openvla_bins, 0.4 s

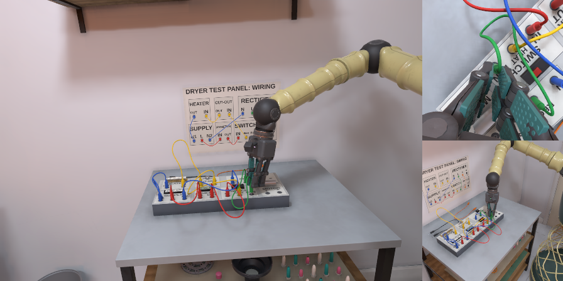R 150 135 907, -11 97 21, -49 -23 84, 10. Camera 499, -6 -95 -30

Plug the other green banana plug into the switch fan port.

127 125 126 152 139 88 14
